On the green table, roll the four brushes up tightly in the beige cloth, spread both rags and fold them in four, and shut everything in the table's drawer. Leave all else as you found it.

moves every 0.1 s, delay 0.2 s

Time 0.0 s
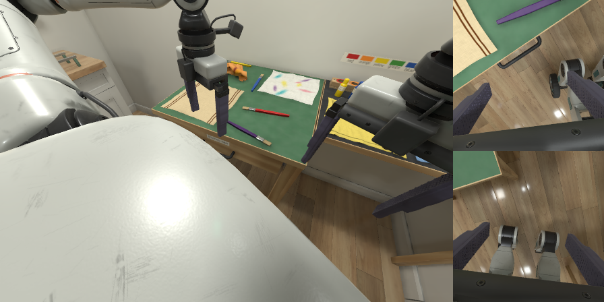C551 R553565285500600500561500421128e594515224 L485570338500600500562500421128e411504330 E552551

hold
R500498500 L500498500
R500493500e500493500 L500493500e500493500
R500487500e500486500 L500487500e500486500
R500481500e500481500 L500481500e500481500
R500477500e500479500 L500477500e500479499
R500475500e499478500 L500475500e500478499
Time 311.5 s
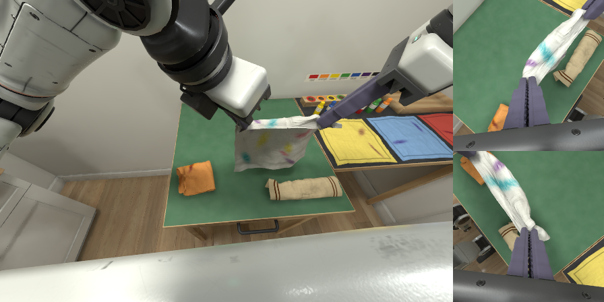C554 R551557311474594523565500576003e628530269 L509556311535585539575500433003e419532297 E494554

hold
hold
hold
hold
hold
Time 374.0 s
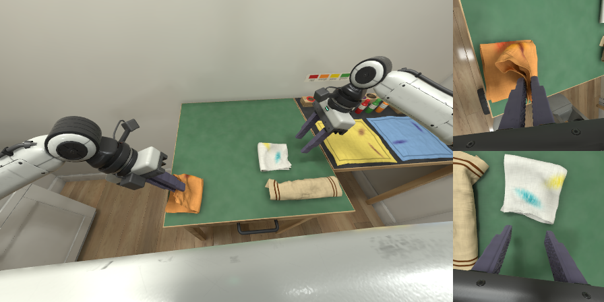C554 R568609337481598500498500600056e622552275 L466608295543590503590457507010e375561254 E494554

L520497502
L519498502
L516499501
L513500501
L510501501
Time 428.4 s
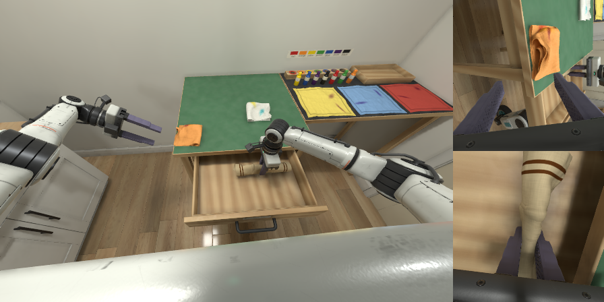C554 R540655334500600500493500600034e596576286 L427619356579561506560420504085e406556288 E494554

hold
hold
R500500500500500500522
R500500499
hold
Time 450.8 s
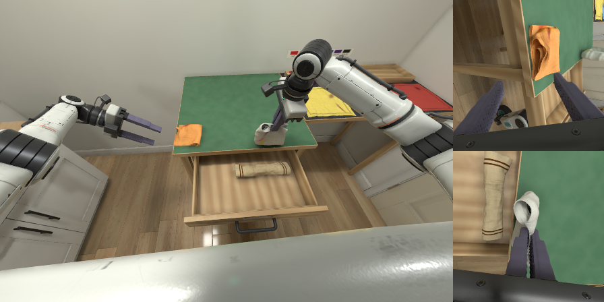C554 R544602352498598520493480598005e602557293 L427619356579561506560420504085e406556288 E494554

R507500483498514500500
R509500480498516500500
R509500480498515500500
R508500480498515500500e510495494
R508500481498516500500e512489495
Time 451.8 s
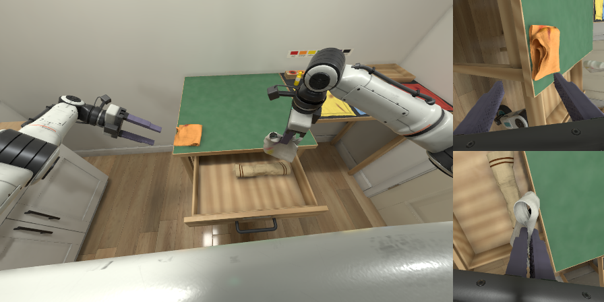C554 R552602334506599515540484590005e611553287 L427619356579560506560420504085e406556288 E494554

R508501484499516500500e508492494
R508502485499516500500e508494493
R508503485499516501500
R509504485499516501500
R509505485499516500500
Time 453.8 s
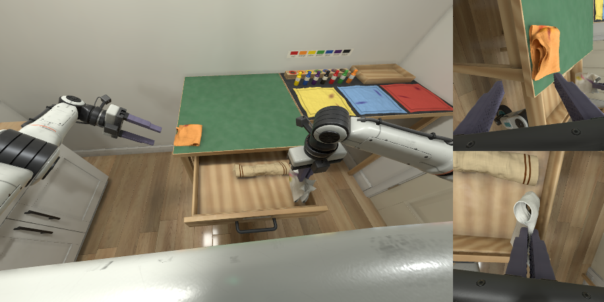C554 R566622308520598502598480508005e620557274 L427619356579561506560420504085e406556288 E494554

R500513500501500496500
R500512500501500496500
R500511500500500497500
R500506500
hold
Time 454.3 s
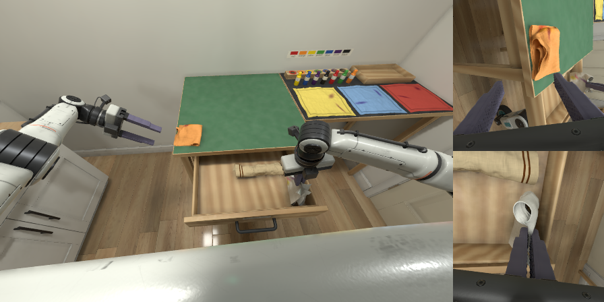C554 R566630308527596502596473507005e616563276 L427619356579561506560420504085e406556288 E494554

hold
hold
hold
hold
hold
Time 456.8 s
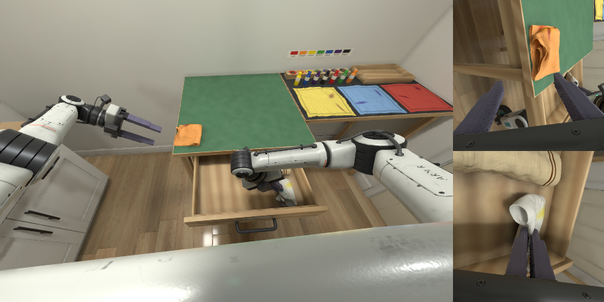C554 R550642307564576504576435505005e578567300 L427619356579561506560420504085e406556288 E494554

R487506499501500494500e471497507
R487507499500500494500e469497505
R486507499500500495500e469497503
R486506499500500495500e468498501
R487506499501500495500e470499500
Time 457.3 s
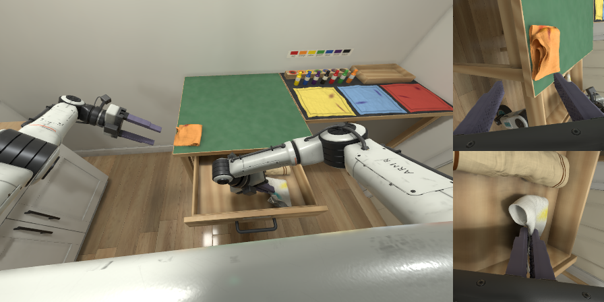C554 R543645306573568505568427505005e561566303 L427619356579561506560420504085e406556288 E494554

R492503500501500497500e481499499
R497501500
hold
hold
hold
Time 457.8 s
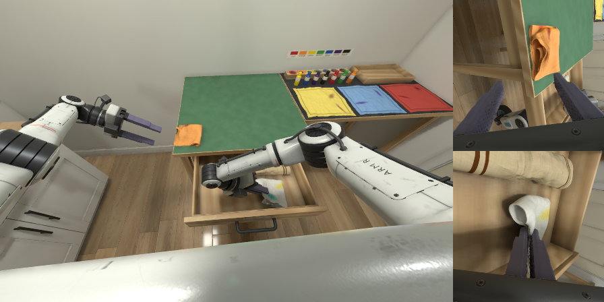C554 R539647306576565505565424504005e553566303 L427619356579561506560420504085e406556288 E494554

hold
R500503500
R499506501e493499500
R498507501e491497501
R498506501e492498500
R498507501e494501499
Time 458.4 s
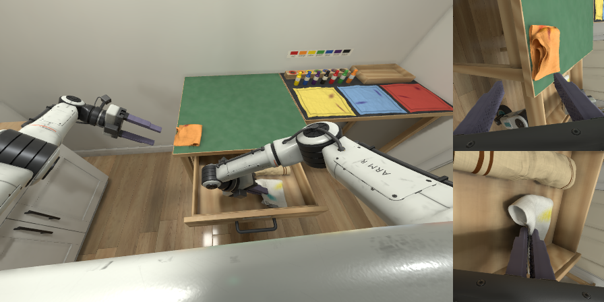C554 R539649307576565505564424504005e551565303 L427619356579561506560420504085e406556288 E494554

R499507501
hold
hold
hold
R500499500500500500519
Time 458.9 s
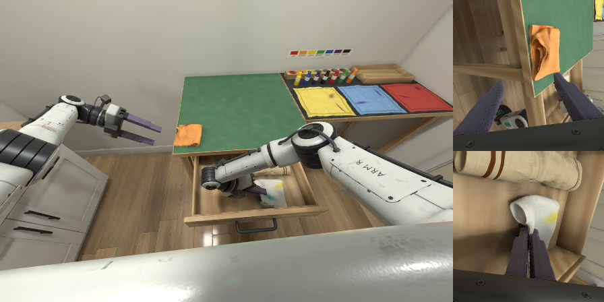C554 R538652307576565505565424504005e549566303 L427619356579561506560420504085e406556288 E494554

hold
R501499500
R501498500
hold
R500499500
R501499500
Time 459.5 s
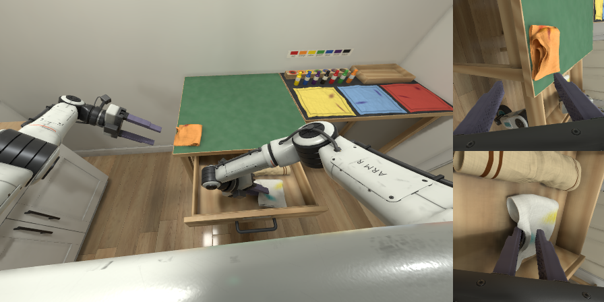C554 R538651307576565505565424504024e550565303 L427619356579561506560420504085e406556288 E494554

hold
R500500500
hold
R499500500
R496500500
R493499499
R492498499
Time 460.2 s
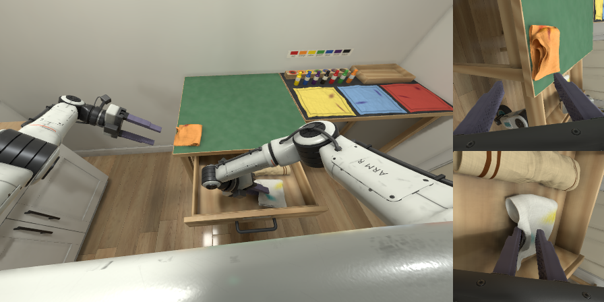C554 R538651307576565505565424504024e549565303 L427619356579561506560420504085e406556288 E494554

R491498499
R490498499
R489497500
R488495500e486494500
R487494499e484489501
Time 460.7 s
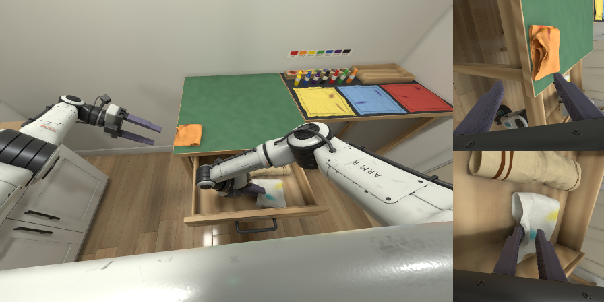C554 R533649307576565505565424504024e545566302 L427619356579561506560420504085e406556288 E494554

R487492499e486491500
R488490499
R490488499499500503500
R492487500499500506500e506483509
R494485500500500508500e508476511
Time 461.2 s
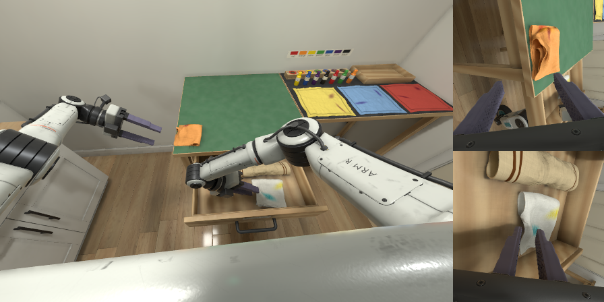C554 R526645306576565505565424504024e540561303 L427619356579561506560420504085e406556288 E494554

R495485499500500507500e510479509
R497491500499500504500
R499497500
hold
R500500500
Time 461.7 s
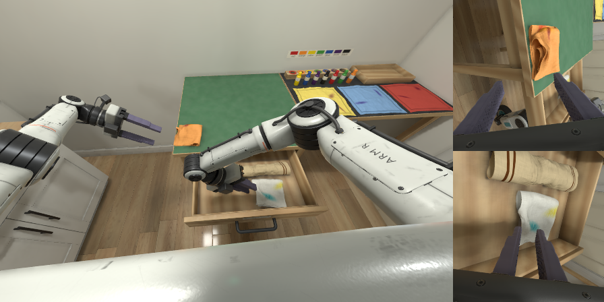C554 R524639306568573505573432505024e543553306 L427619356579560506560420504085e406556288 E494554

R501500500500500501500 L501501501500500500487e497502497
R503497500500498503500 L504503503500498501500e484513486
R504492500499496505500 L508503503499496502500e474520475
R505490500498495506500 L509501503500495502500
R507490499498494507500 L513503504500495502500
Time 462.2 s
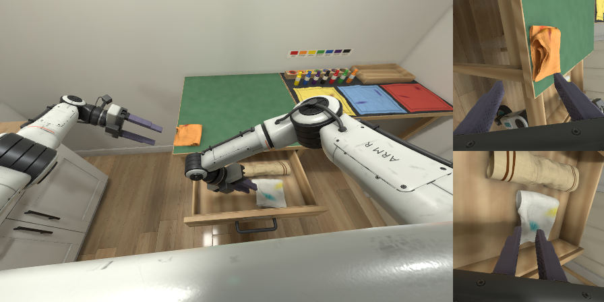C554 R524638306566575506575434507024e547550308 L428620356579562507561421506072e399561282 E494554

R510487500498493509500 L516505506500493503500
R511485500498492511500 L516505506500492504500
R511486500498492511500 L514504505499492504500
R512488500497492510500 L511503504499492503500
R513489501497491510500 L507503502500492503500
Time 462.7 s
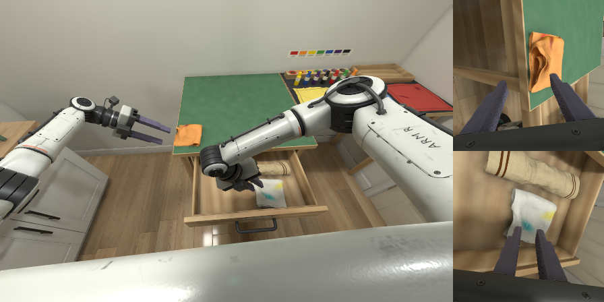C554 R529631306550586511583449520024e565541310 L436622359573567516565425515072e393567274 E494554

R513489501497490510500 L504501501500494503500
R514490501496488508500
R515492502495486506500
R516492503495485505500
R517492504495485505500e534487484
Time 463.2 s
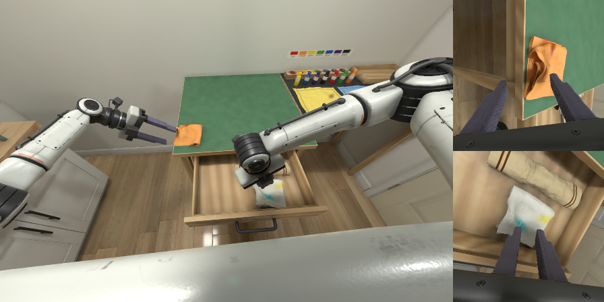C554 R536625306532594514586465538024e583535307 L438623360568570522567429522072e390568270 E494554

R517492504495485505500e534487482
R517492504495486505500
R518493505495486505500
R518495505495485506500
R518495505495485506500
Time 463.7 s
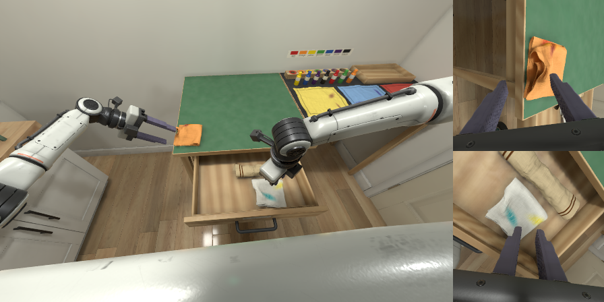C554 R546620308517598512573480566024e607528295 L438623360568570522566428522072e390568270 E494554

R517496505495485505500
R516497505495485505500
R516497505496485504500
R515497505498484502500
R514498505498484501500
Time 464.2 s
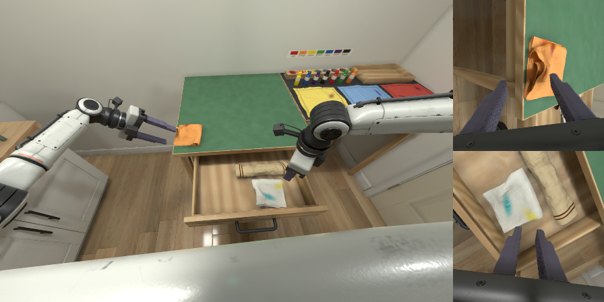C554 R555618311503600505552494585024e621528281 L439623360568570522566428522072e390568270 E494554

R514499505498485500500
R514499505499485500500e506497491
R513499506499484500500
R513498506499484500500
R513499506499485500500
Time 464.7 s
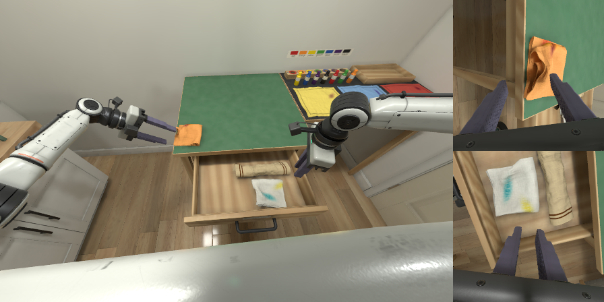C554 R563617314500600502525498597024e625527275 L438623360568570522566428522072e390568270 E494554

R512499506499485500500
R512500506499485500500
R509500504499488500500
R504500502500494500500
hold
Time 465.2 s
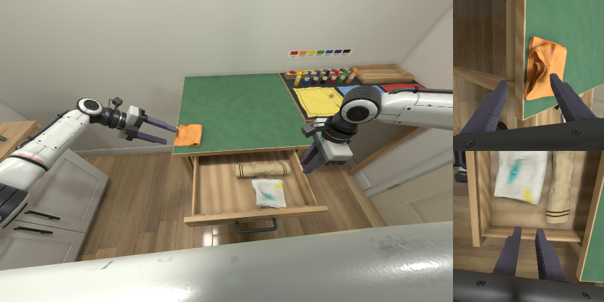C554 R570616317500600500496500600024e627528272 L439623360568570522566428522072e390568270 E494554

R500500500
hold
L502502500
L505505500
L508508501
L509509501
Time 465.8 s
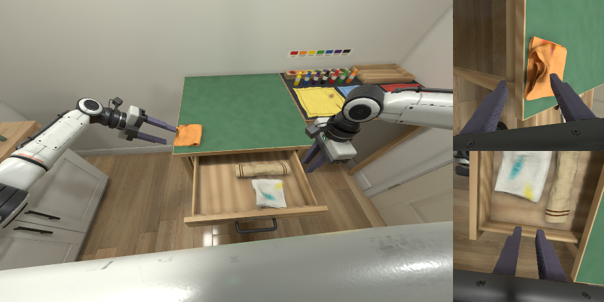C554 R570616317500600500493500600024e627528272 L439623360568570522566428522072e390568270 E494554

L508509501
L508508501
L507508501
L503509500
L501510500
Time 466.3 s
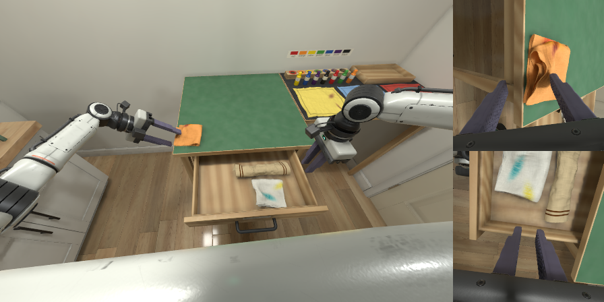C554 R570616317500600500493500600024e627528272 L444628360568570522566428522072e393571271 E494554

L500510500
L500508500
L500506500
L500505500
L500505500
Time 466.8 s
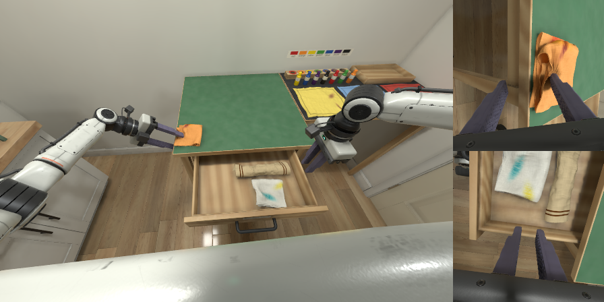C554 R570616317500600500493500600024e627528272 L444633360568570522566428522072e395572271 E494554

L500504500
hold
hold
L497502500
L494502499
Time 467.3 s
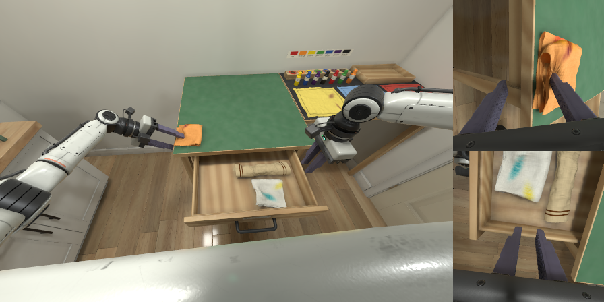C554 R570616317500600500493500600024e627528272 L444634361568569523566428521072e395573272 E494554

L492502499
L491503499
L491502499
L491502499
L492502499
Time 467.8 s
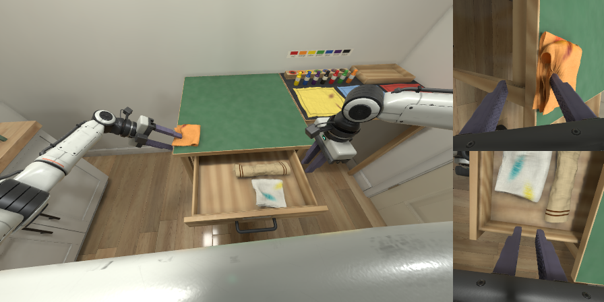C554 R570616317500600500493500600024e627528272 L441634360569569523566428521072e395572271 E494554

L492502499
L491502499
L491502499
L492502499
L493502499e497496500
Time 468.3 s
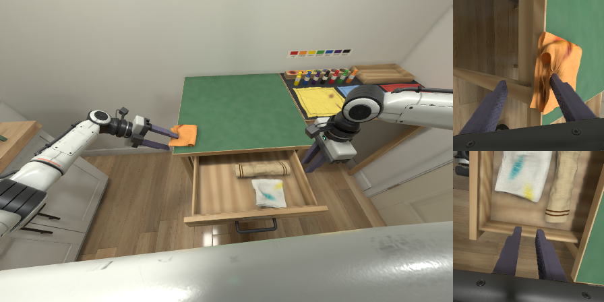C554 R570616317500600500493500600024e627528272 L437634360568569523566428521072e394572271 E494554

L495502499
L497502500
hold
hold
hold
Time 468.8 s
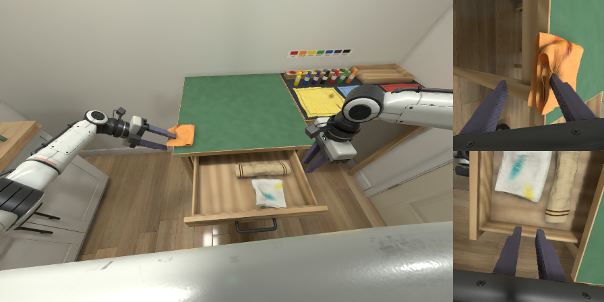C554 R570616317500600500493500600024e627528272 L436634360568569523566428521072e393571272 E494554

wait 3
L500501500501500496500
L502500501503500490500
L504499501504500488500
L504498501504499488500
L504497501504499488500
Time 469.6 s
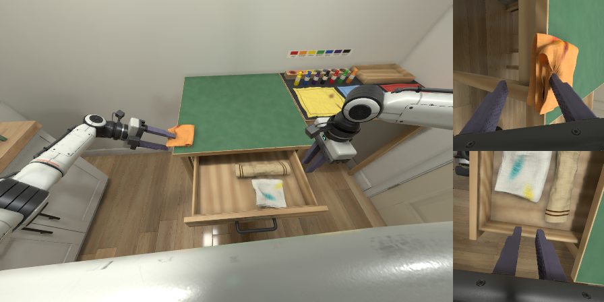C554 R570616317500600500493500600024e627528272 L436634360576560525557420519072e396573272 E494554

L503498501504500489500
L502499501503500493500
hold
hold
hold
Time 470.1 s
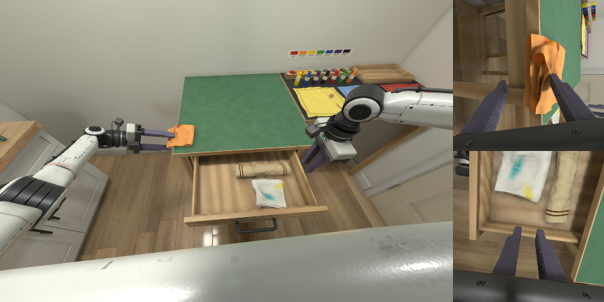C554 R570616317500600500493500600024e627528272 L438633360585545528543411514072e401575274 E494554

L502497501499500500465
L505494502
L506492502
L505493501
L503496501
hold
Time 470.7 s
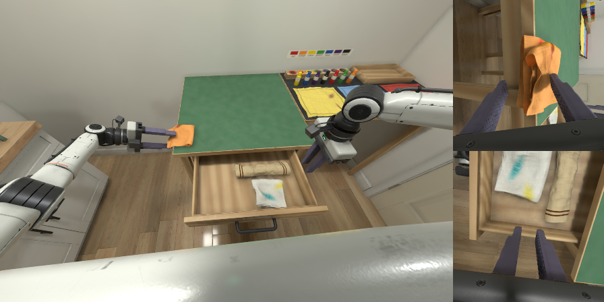C554 R570616317500600500493500600024e627528272 L440630361584546528543411515072e399575273 E494554

hold
hold
hold
hold
hold
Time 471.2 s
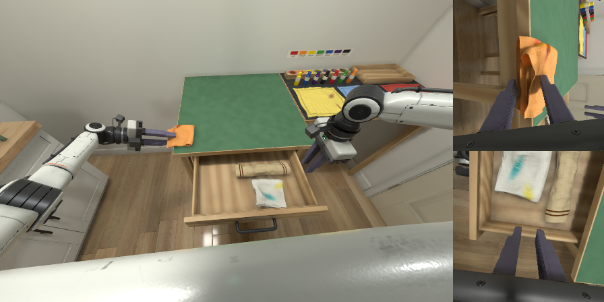C554 R570616317500600500493500600024e627528272 L440630361584546528543411515037e399575273 E494554

L500500500500500500496
L499499500
L499497500500500500496
L499496500
L498496499500500500496
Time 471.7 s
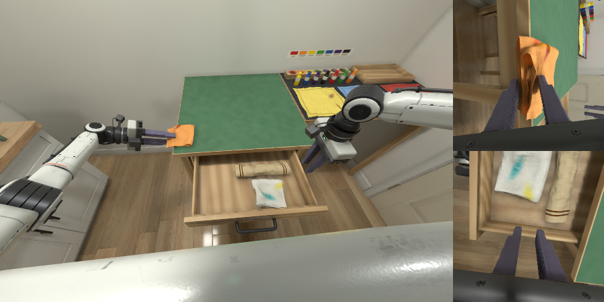C554 R570616317500600500493500600024e627528272 L440629361585546528543411515029e399575273 E494554

L498496499
L498496500500500500496
hold
L500499500501500500496
hold
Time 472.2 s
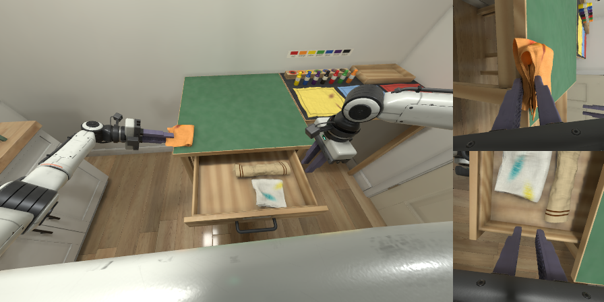C554 R570616317500600500493500600024e627528272 L439627361584546528543411515021e398574272 E494554

L500500500500500500496
hold
L501500500500501500496
hold
hold
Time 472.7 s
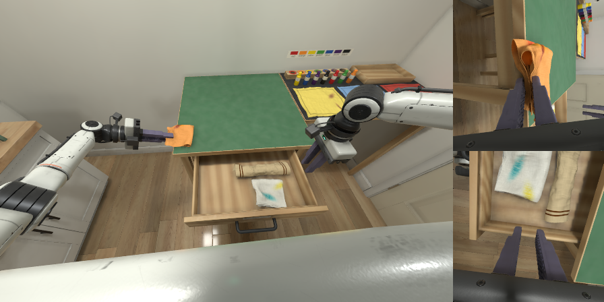C554 R570616317500600500493500600024e627528272 L439627361584545528543411514012e398575272 E494554

hold
L500501500500499500497
hold
L499500500
hold
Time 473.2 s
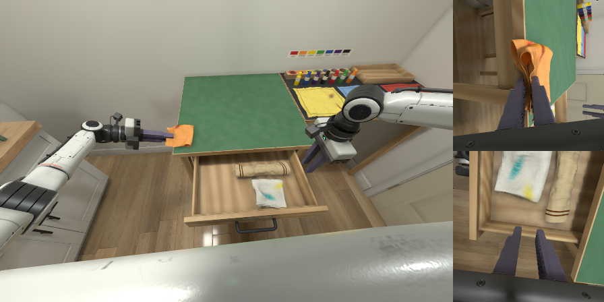C554 R570616317500600500493500600024e627528272 L439627361584545528543411514012e398575272 E494554

hold
L500495500501501505500
L501490500503502510500
L503488500503503512500
L504488500503502512500e484489494
L504487500504502512500
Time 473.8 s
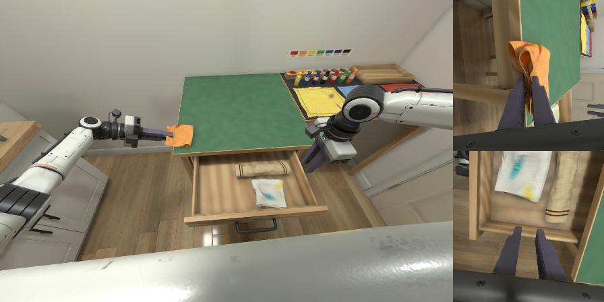C554 R570616317500600500493500600024e627528272 L440624361580553528552415511012e393573269 E494554

L504487500503502511500
L505487500501502512500
L506486500500501514500
L508485500499501515500
L509484500498501515500
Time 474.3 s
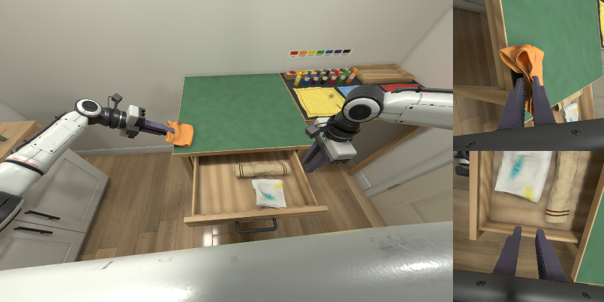C554 R570616317500600500493500600024e627528272 L442617361567569528571430505012e387566268 E494554

L510485500498500515500
L509486499498500515500
L508486499499500513500
L508486499499500511500
L507487497499500510500
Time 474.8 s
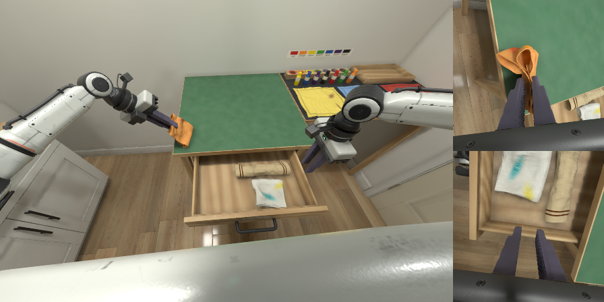C554 R570616317500600500493500600024e627528272 L447609361544586526588453506012e389557275 E494554

L508488497499501510500
L508489496498501511500
L507490496498500510500
L505494497499500506500
L502498499500500502500
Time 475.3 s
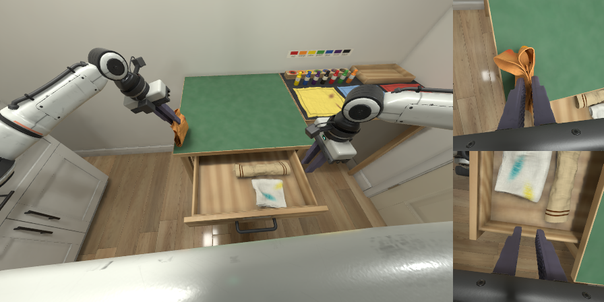C554 R570616317500600500493500600024e627528272 L451602359526594524596472506012e394551282 E494554

L499500500
hold
hold
hold
hold
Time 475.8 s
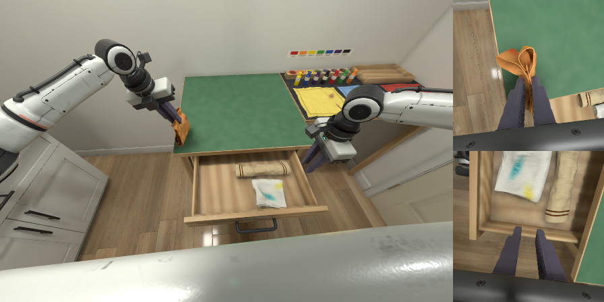C554 R570616317500600500493500600024e627528272 L452601359522595523597476507012e394550283 E494554

hold
L510500490
L520500481
L524501478500500501500e500500500
L523501478
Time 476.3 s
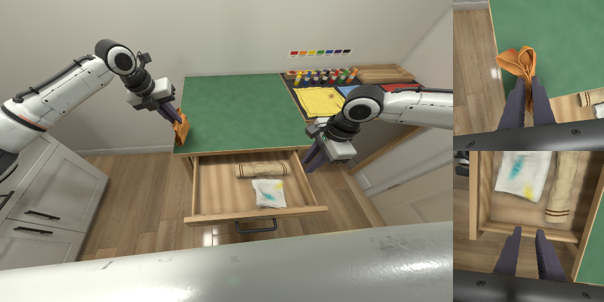C554 R571616317500600500493500600024e627528272 L454601357522595523597475507012e394551282 E494554

L523499479500500501500
L523500479
L523500479
L523500480499500500500
L523500480499500501500
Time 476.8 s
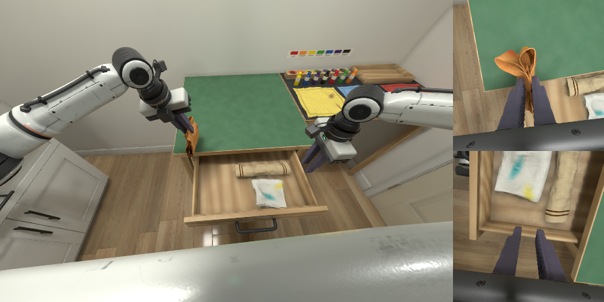C554 R570616317500600500493500600024e627528272 L468601344520595524597477507012e396552283 E494554

L523500480
L524501481
L523502480
L524502480
L525503480500501501500
